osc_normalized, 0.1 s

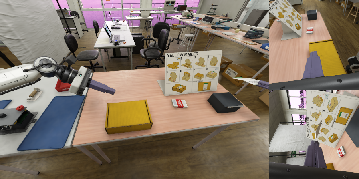R 484 -570 1055, 78 61 -15, -20 1 -98, 0. L 486 110 1003, 9 -81 -58, -99 -11 0, 0. Base. Head 0 44. Camera 152 0 1340, 72 0 -70, 0 -100 0

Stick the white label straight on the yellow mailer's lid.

[-0.024, 0.140, -0.023, -0.013, 0.000, 0.004, 0.99, 0.002, 0.001, -0.126, -0.012, 0.002, 0.012, 1.00, 0.000, 0.000, 0.000, 0.000, 0.000]
